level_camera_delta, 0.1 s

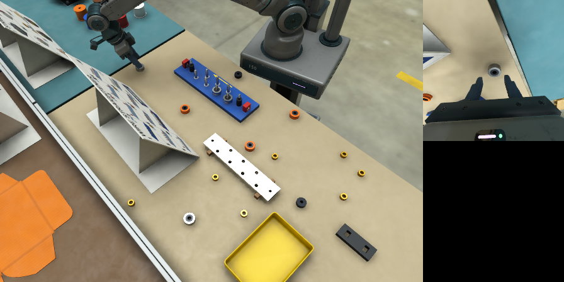R -327 834 935, 34 94 9, -31 2 95, 48. Base. Camera 883, -4 83 55, 100 4 0

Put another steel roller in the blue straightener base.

R499505500500500501500 B500500500
